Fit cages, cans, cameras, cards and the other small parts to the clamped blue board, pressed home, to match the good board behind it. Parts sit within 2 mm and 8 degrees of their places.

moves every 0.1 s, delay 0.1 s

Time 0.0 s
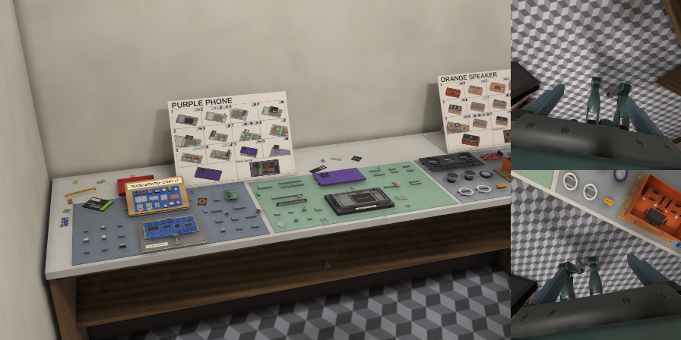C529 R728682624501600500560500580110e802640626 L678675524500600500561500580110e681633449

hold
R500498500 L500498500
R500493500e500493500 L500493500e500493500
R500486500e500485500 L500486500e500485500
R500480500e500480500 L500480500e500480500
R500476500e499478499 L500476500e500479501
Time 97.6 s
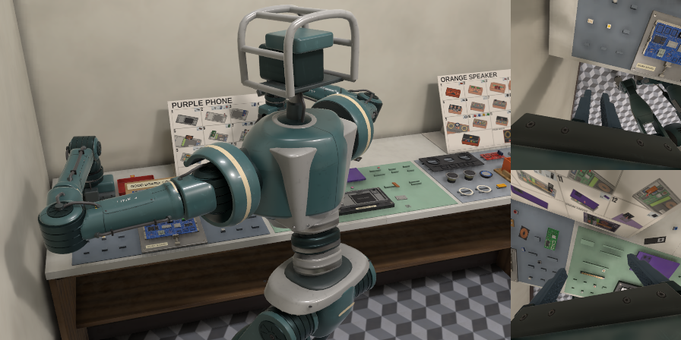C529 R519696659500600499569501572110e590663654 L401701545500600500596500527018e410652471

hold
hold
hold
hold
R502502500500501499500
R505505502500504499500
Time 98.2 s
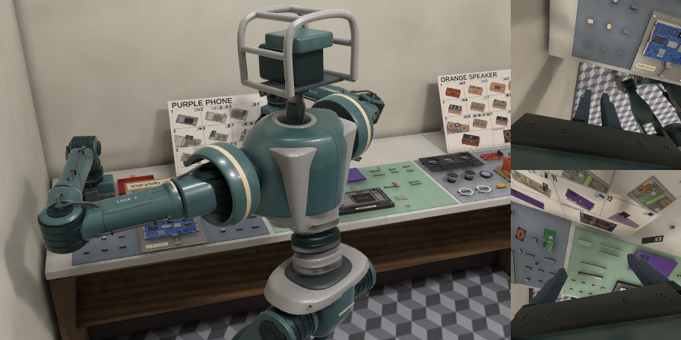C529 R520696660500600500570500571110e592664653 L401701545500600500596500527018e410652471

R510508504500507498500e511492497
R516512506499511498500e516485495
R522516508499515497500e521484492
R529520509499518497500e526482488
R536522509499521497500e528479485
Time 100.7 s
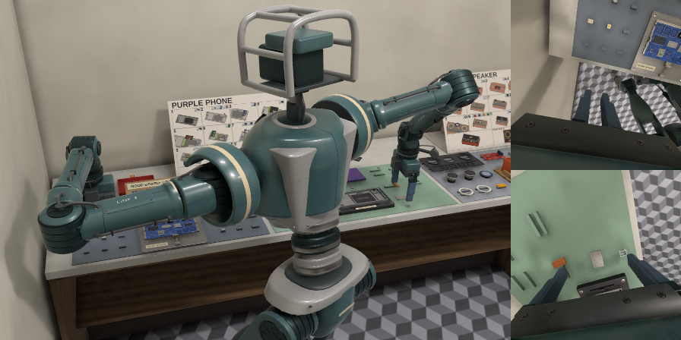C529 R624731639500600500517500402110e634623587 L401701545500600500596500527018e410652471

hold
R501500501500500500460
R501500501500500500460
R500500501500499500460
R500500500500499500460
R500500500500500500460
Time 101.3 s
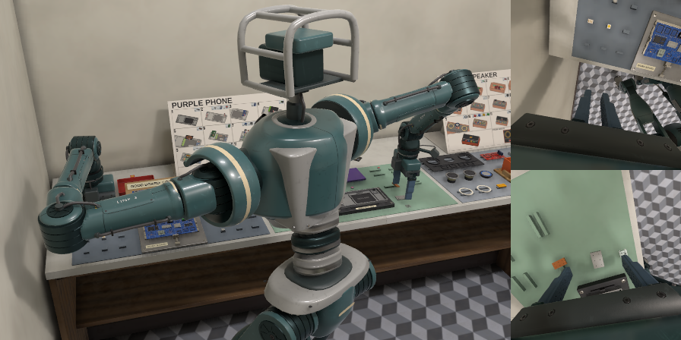C529 R624731639500600500518500402086e634623588 L401701545500600500596500527018e410652471

R500500500500500500460
R500500500500500500468
hold
hold
hold
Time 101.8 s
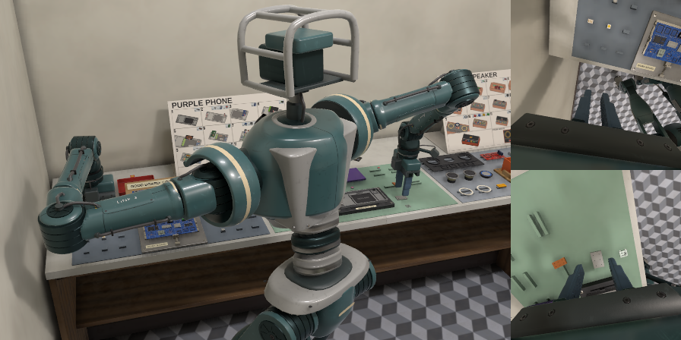C529 R624731639500600500518500402041e634623588 L401701545500600500596500527018e410652471

hold
R500504499500500500492
R501508498
R501510498499500500500
R501509499
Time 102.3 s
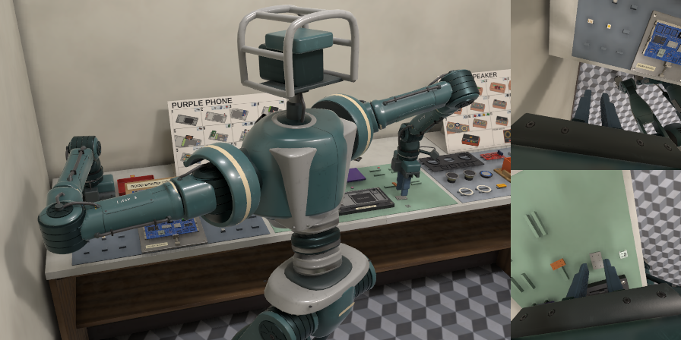C529 R625733638500600500518500402028e634623588 L401701545500600500596500527018e410652471

R500508499
R500506499
R500505500
R500505500
R500505500
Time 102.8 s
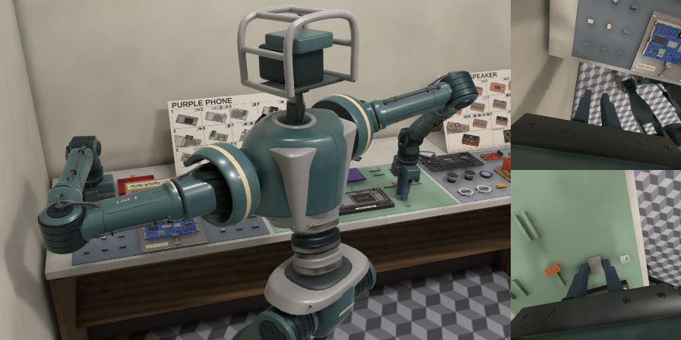C529 R625737638500600499518499402028e635625591 L401701545500600500596500527018e410652471

R500503500
hold
hold
hold
R500501500
R500499500
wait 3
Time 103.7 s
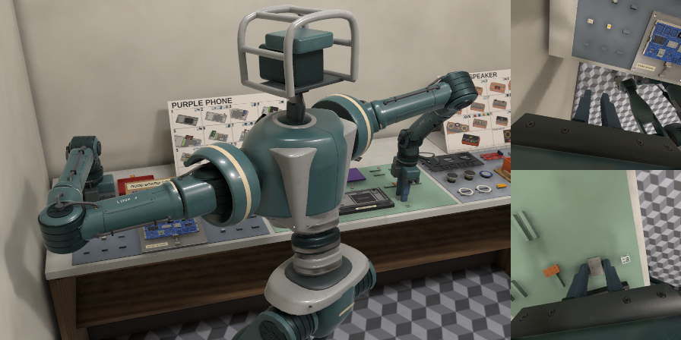C529 R625737638500600499518499402028e635625591 L401701545500600500596500527018e410652471

hold
hold
hold
R500499501
hold
R500500500
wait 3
R500500500500500500491
hold
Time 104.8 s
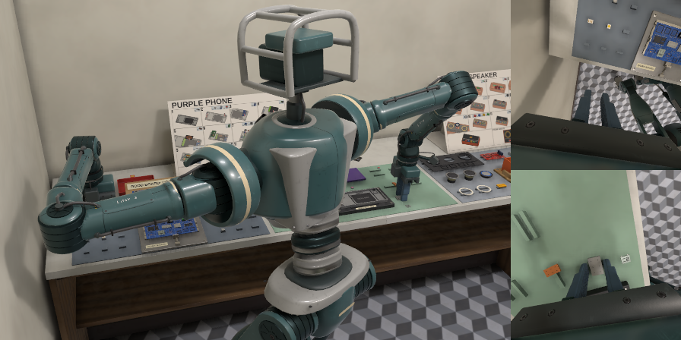C529 R625737638500600499518499402028e635625591 L401701545500600500596500527018e410652471

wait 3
R500500500500500500497
hold
hold
R500497500
R500493500
R498488500
R494485502
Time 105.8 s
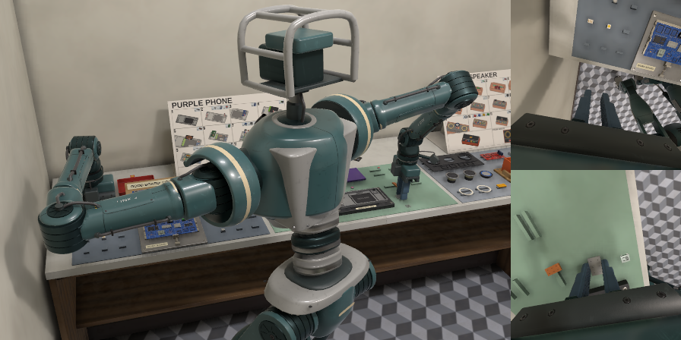C529 R625736638500600499518499402022e635624590 L401701545500600500596500527018e410652471

R484484505e498494498
R474486508e498496504
R464488510e498497512
R457490511500499500500e498499518
R452492510e498503522
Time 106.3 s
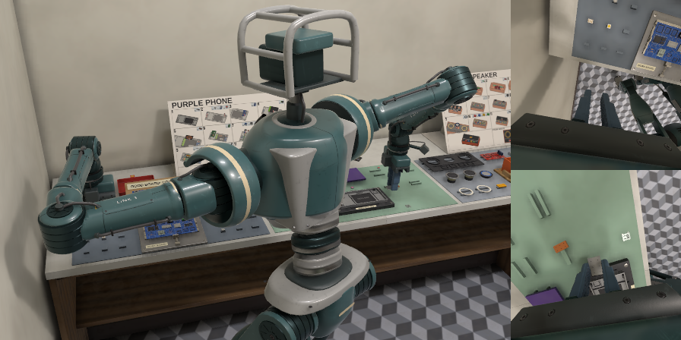C529 R614728641500600499518499402022e633621591 L401701545500600500596500527018e410652471

R449493509500499500500e498507525
R447494508e498510528
R447495506e496514532
R447496504e495517534
R447496503500499501500
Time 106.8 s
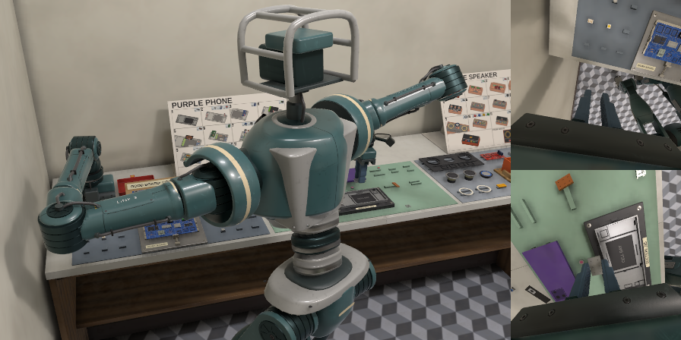C529 R587725646501600499519499402022e632625606 L401701545500600500596500527018e410652471

R447496502
R447497500
R447498498
R447498497500499500500
R447498496
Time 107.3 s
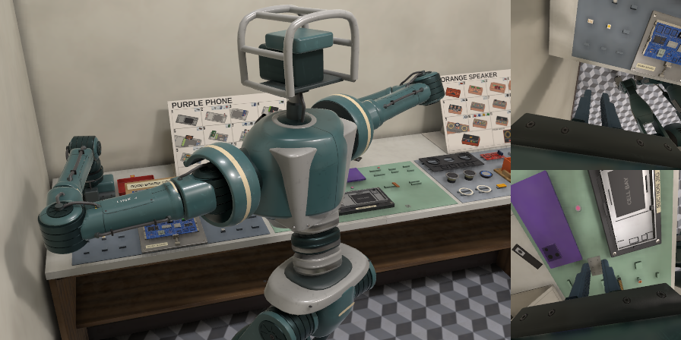C529 R559723646500600499520499402022e625638627 L401701545500600500596500527018e410652471

R447498494500499501500
R447499493
R448499491
R448499489
R448499488500499500500e447525526
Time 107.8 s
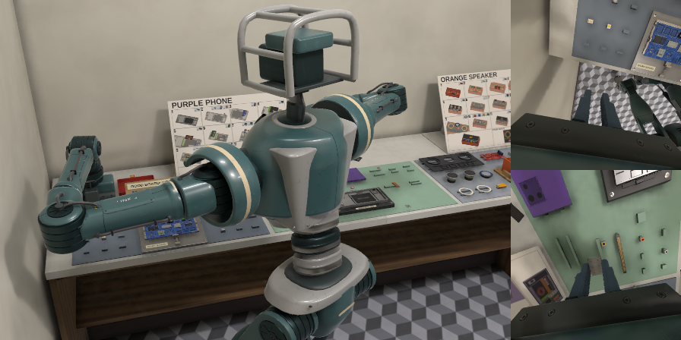C529 R531722643500600499522499402022e605655648 L401701545500600500596500527018e410652471

R448500487e444520522
R448500486
R449500484500499501500
R450500482
R450500481
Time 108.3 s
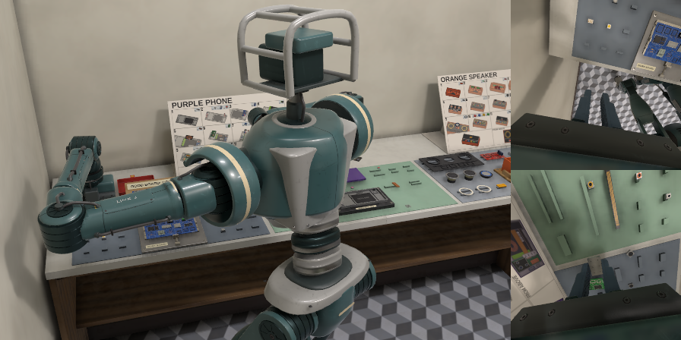C529 R501722635500600500523500403022e569668658 L401701545500600500596500527018e410652471

R450500480500499500500
R451500478
R453501477
R453502476500499501500
R453502475
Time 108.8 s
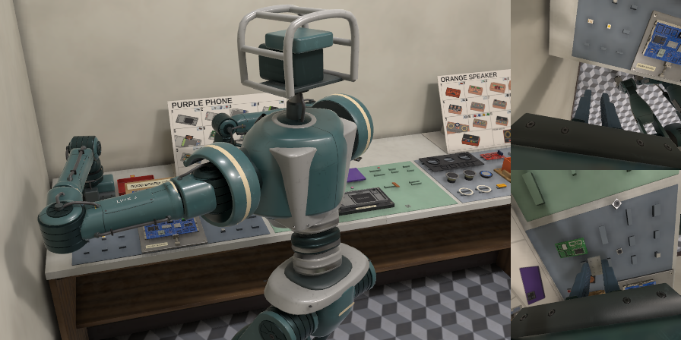C529 R477722625500600500524500403022e545672656 L401701545500600500596500527018e410652471

R454502473
R455502472500499500500
R456502471
R457503470500499501500
R458504468
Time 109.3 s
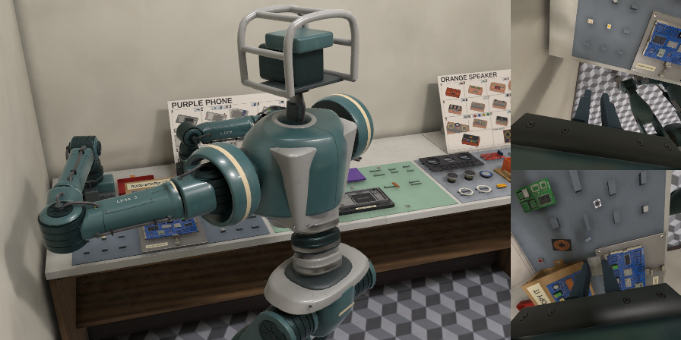C529 R452723611501600500526500403022e519673644 L401701545500600500596500527018e410652471

R459505467
R464505469
R469506471500499501500
R475507476
R481508481
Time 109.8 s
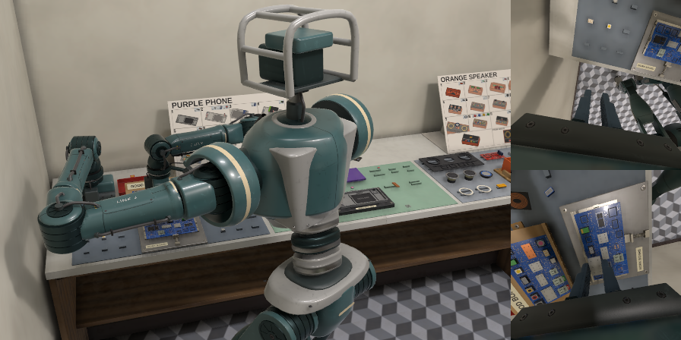C529 R432726594500600500527500404022e500672626 L401701545500600500596500527018e410652471

R489509489
R495509495
R499506499500500500500
R500502500
hold
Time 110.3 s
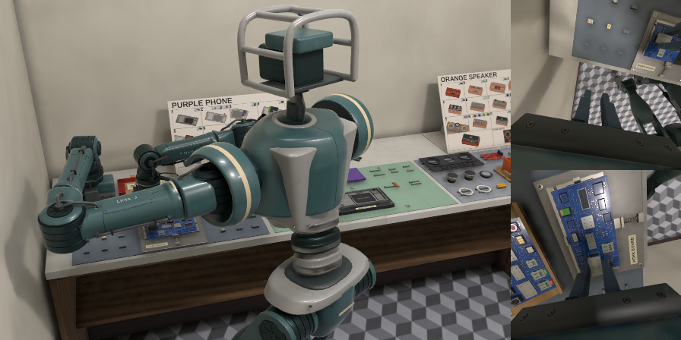C529 R427730588499600500527500404022e496672619 L401701546500600500596500527018e410652471

hold
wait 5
R500504500500499499500
R501507501501499499500
R501508500
R500507500
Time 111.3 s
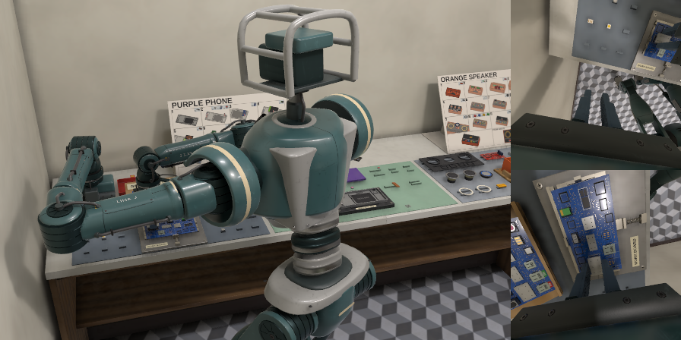C529 R427732589500600501528501404022e496673618 L401701545500600500596500527018e410652471

R500506500
R500504500500500500490
R500503500500500500490
R500503500500500500490
R500505500
R500507500
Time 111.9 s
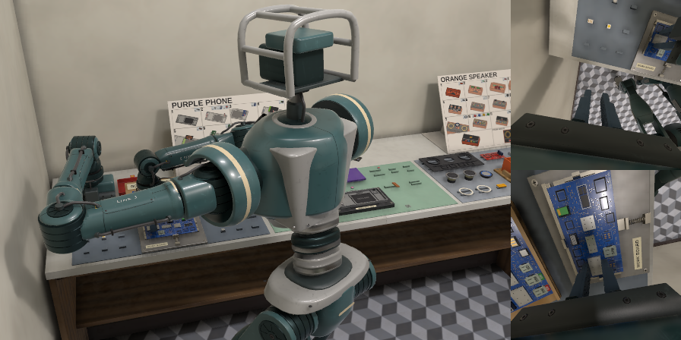C529 R427734589500600501528501404021e496674617 L401701545500600500596500527018e410652471

R500509500
R500512500
R501513500
R501514500
hold
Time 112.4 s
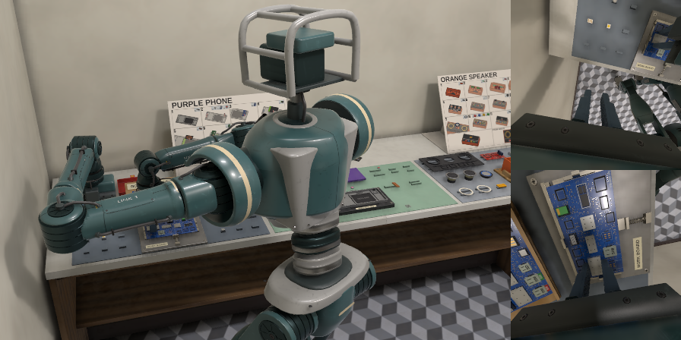C529 R427735589500600501528501404021e496674617 L401701545500600500596500527018e410652471

hold
R501510500
R501507500499500499507
R501504500
R501502500
hold
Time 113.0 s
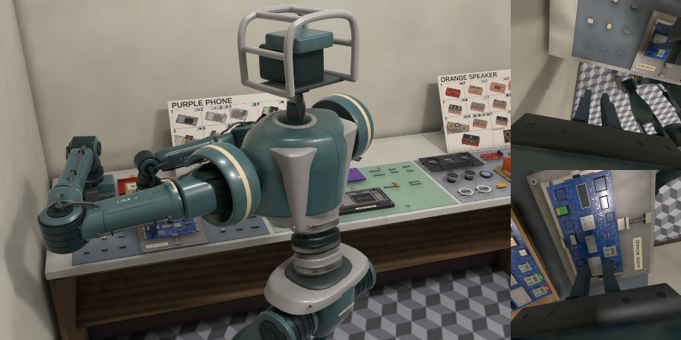C529 R427735589500600501528501404022e496674617 L401701545500600500596500527018e410652471

hold
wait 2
R501502500500500499510
R501502500500500499503
R500502502
hold
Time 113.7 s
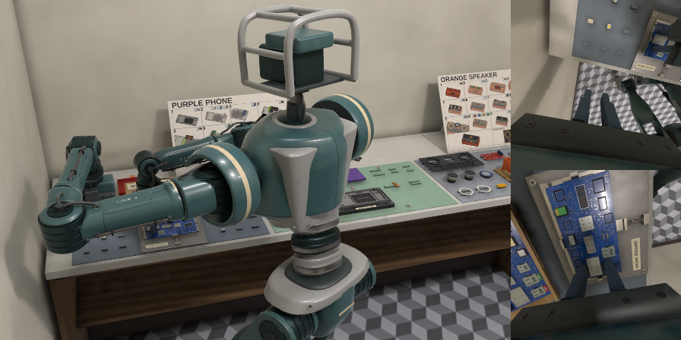C529 R427735588500600501528501404029e496674617 L401701545500600500596500527018e410652471

hold
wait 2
R500499500
R500496500
R500496500
hold
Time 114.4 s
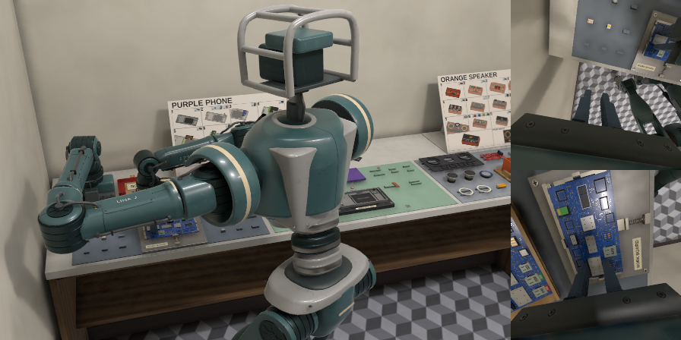C529 R427734589501600501528501404025e496673617 L401701545500600500596500527018e410652471

hold
R500500500499500500476
hold
hold
hold
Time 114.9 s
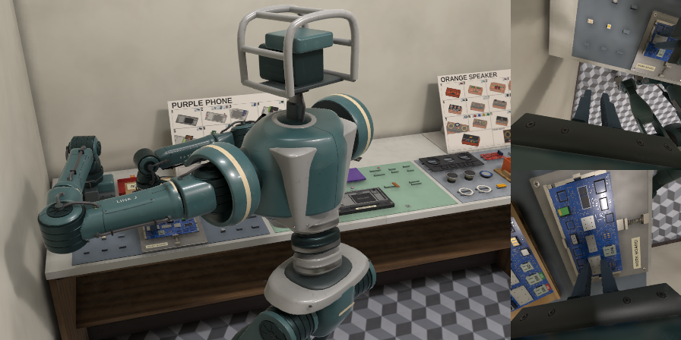C529 R427734589501600500528500404013e496673618 L401701545500600500596500527018e410652471

hold
hold
hold
R500502500
R500504500
R500506500
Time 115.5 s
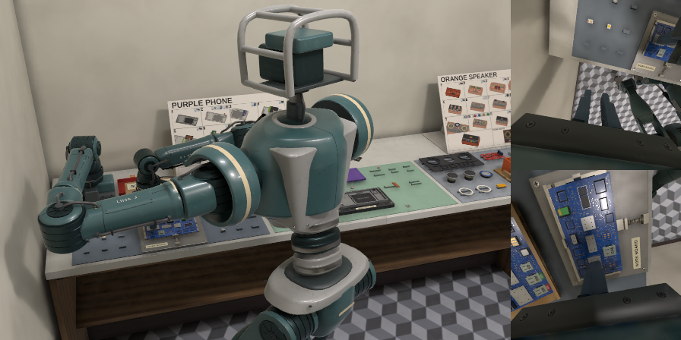C529 R427734589501600500528500404000e496673618 L401701545500600500596500527018e410652471

R500508500
R500510500
R500513500500500500500
R500514500
R500515500
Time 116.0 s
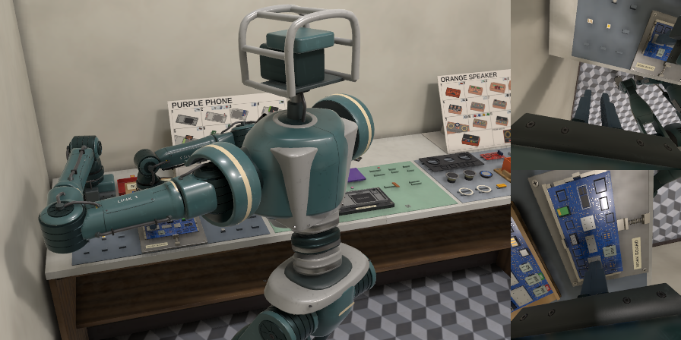C529 R427734589500600500528500404000e496673617 L401701545500600500596500527018e410652471

R500515500
hold
R500511500
R500507500
R500503500
R500499500500500500525
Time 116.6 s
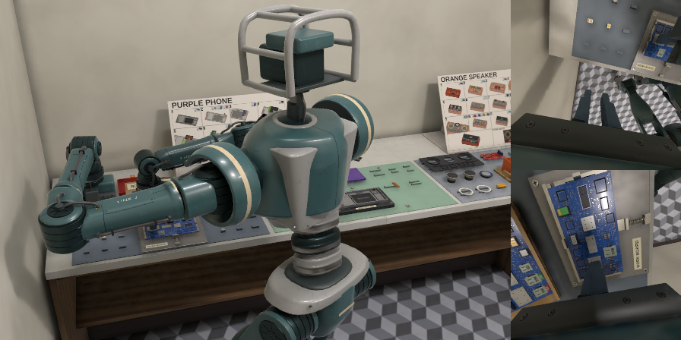C529 R427734589501600500528500404000e496674617 L401701545500600500596500527018e410652471

R500498499
hold
R500499500
hold
hold
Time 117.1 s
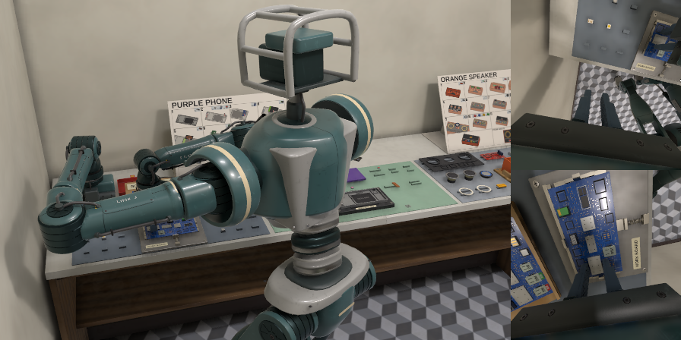C529 R427734589501600500528500404025e496673618 L401701545500600500596500527018e410652471

hold
hold
R500501500
R500502500
R500504500
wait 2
R500500500500500500494
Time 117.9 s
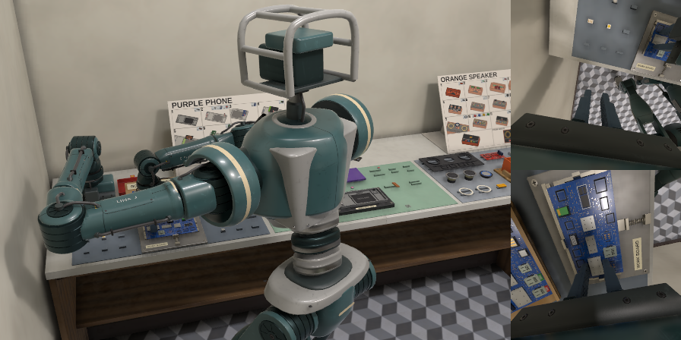C529 R427735589501600500528500404025e496674618 L401701545500600500596500527018e410652471

hold
hold
hold
R500501500500500500497
hold
hold
hold
R500500500
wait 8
R500499500
hold
hold
hold
hold
hold
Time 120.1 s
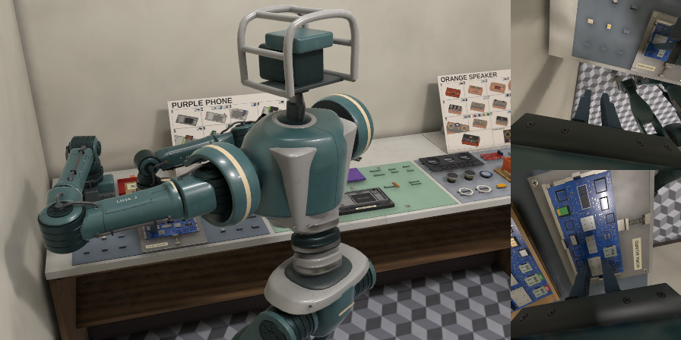C529 R427734589500600500528500404022e496673618 L401701545500600500596500527018e410652471

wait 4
R500501500500500500503
hold
hold
R500499500
hold
R500499500
R500499500
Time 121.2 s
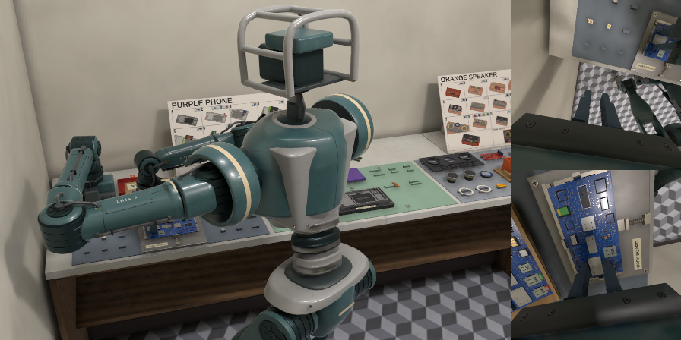C529 R427734589500600500528500404025e496673618 L401701545500600500596500527018e410652471

hold
hold
hold
R500497500
R501494500
R504490503500501500500
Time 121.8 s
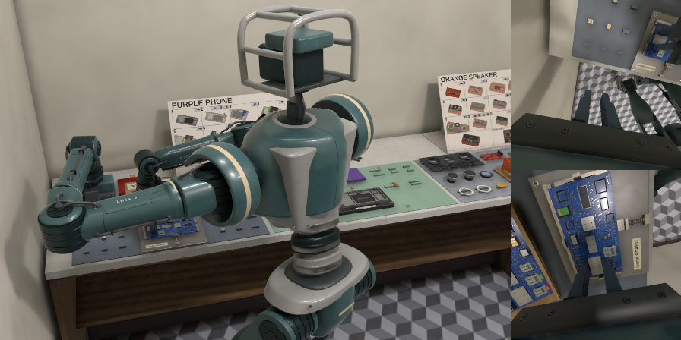C529 R427733589500600500528500404025e496673618 L401701545500600500596500527018e410652471

R508488506499503500504
R516487512499505500500
R523489517499506500500
R531491521499507500500
R537492524498508500500e531507534
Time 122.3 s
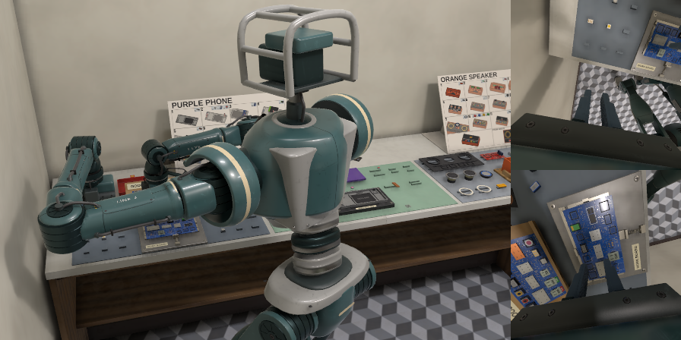C529 R434728593500600499522499402029e501672627 L401701545500600500596500527018e410652471

R542493526498510499500
R544495526498510499500
R545496526498510499500
R546496526498510500500
R546497525498510500500
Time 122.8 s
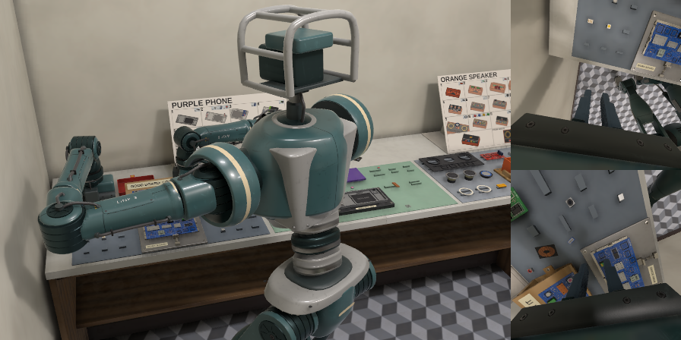C529 R456724607500600496505496400029e521675645 L401701545501600500596499527018e410652471

R546497524498510500500
R547498523498510500500
R547499522498510500500
R547499522498510500500
R547499522498510499500
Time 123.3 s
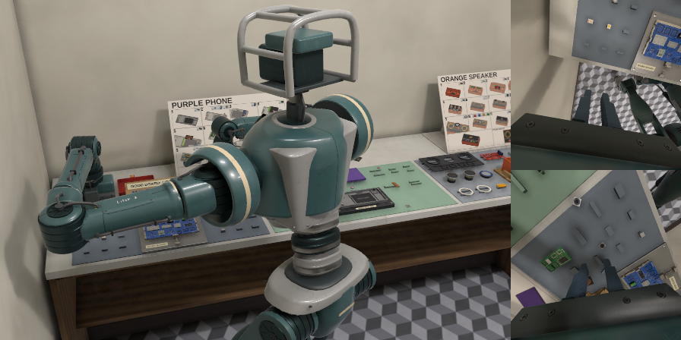C529 R480723619497600493486493401029e549675656 L401701545501600500596500527018e410652471

R548499521499510500500
R548499520499510500500
R548499519498510500500
R549499519498510500500
R549500519498510501500
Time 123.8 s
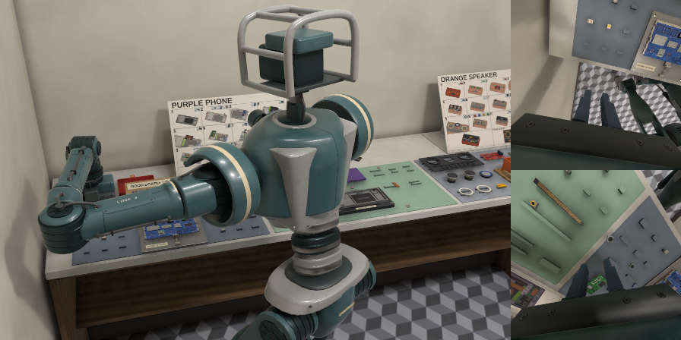C529 R506722630495599490468489406029e581668656 L401701545501600500596500527018e410652471

R549500518499510501500
R549500517499510500500
R549500517499510500500
R550500517498510501500
R550501516498510501500
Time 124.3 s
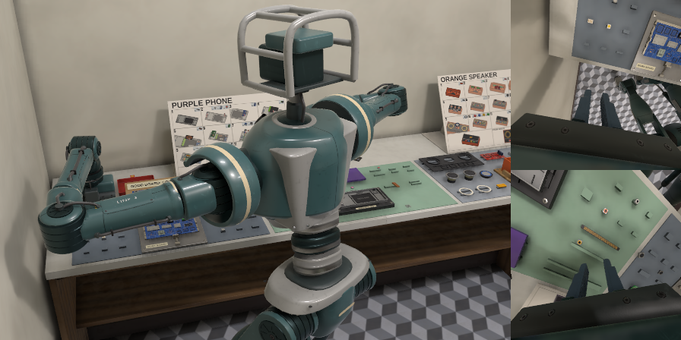C529 R532722640492599489451486414029e610651644 L401701545501600500596500527018e410652471

R550501515499511501500
R550501514499511501500e524467463
R551501514499510501500e520472463
R551501514499510501500e515476466
R551501512499510501500e511480469
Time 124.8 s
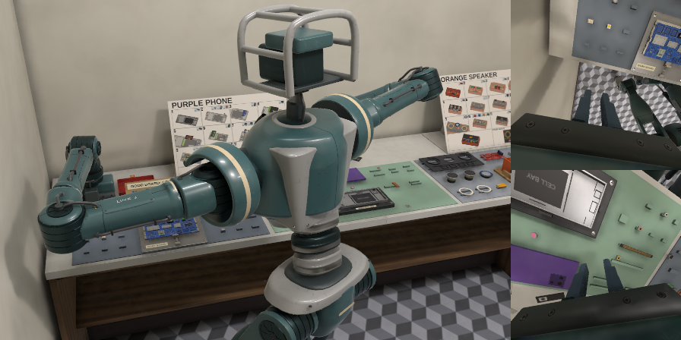C529 R559722647487598489436483425029e625632624 L401701545500600500596500527018e410652471

R550501512499510501500
R550503511499510501500
R551503511499510501500
R552503510499510501500
R552503509499510502500e507502482
